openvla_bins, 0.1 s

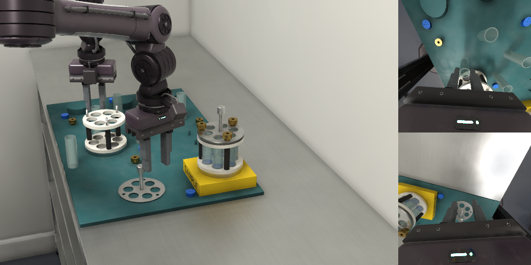R -87 59 1275, -1 90 44, -78 27 -56, 35. L -266 -68 1625, 0 90 44, 100 2 -3, 25. Base. Camera 748, 0 -90 -44

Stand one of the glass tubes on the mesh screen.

128 128 128 128 128 128 82 128 125 127 128 128 128 36 128 128 128
